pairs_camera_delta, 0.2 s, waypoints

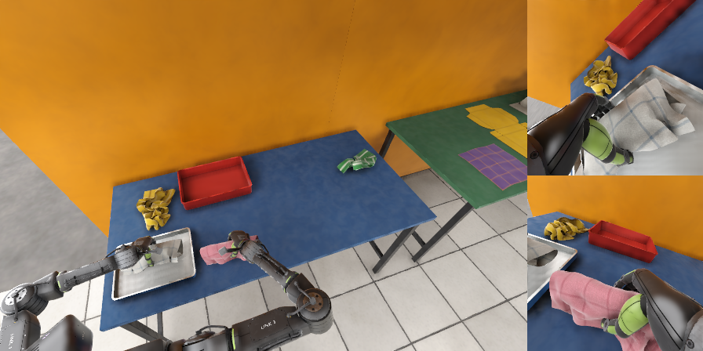R -139 312 1088, -34 63 70, -19 -78 60, 40, tips 16 12 124, 21 74 126, 4 58 125, -12 57 121, -28 67 109. L -488 342 1101, 1 67 75, 20 73 -65, 80, tips 16 3 124, 21 -93 125, 3 -92 125, -13 -90 121, -28 -89 109. Base. Camera 1909, -2 -67 -74

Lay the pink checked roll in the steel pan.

R: position x=-2 y=-2 z=+2 rotation rx=+0.0 ry=-4.2 rz=+1.1 grip=-15 thumb thumb_x=+1 thumb_y=+24 thumb_z=-4 index index_x=+0 index_y=-16 index_z=-3 middle middle_x=+0 middle_y=-7 middle_z=-3 ring ring_x=+0 ring_y=+1 ring_z=+0 little little_x=+0 little_y=-1 little_z=+0 | L: position x=-6 y=-8 z=+14 rotation rx=+0.2 ry=+0.1 rz=+0.0 grip=-15 thumb thumb_x=-1 thumb_y=-25 thumb_z=+1 index index_x=+0 index_y=+12 index_z=+1 middle middle_x=+0 middle_y=+9 middle_z=-1 ring ring_x=+0 ring_y=+4 ring_z=+0 little little_x=+0 little_y=+0 little_z=+0 | base forward=+0 left=+0 turn_left=+0.0
